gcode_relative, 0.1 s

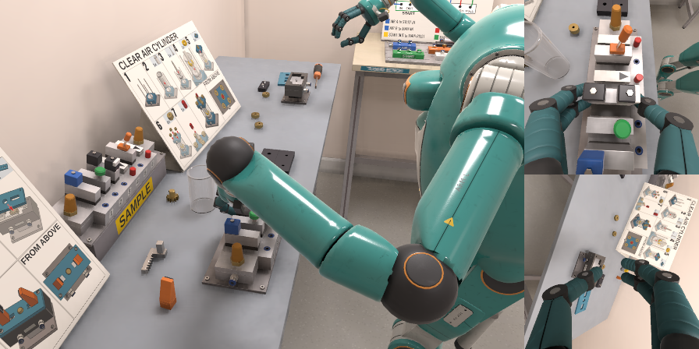R 455 -355 1074, 59 48 -65, 41 51 75, 26, tips 0 -22 145, 12 21 147, -12 21 147. L 395 341 920, 17 -58 -80, -97 -25 -2, 56, tips 0 36 145, 12 -37 146, -12 -37 146. Base. Camera 60 968 1438, 38 -76 -53, -90 -45 0

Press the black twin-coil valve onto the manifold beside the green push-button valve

T1 G91 G1 X0.0 Y0.0 Z0.0 A0.0 B0.0 C0.0 S25.7
T2 G91 G1 X0.1 Y0.0 Z-1.2 A0.0 B0.0 C0.0 S41.0
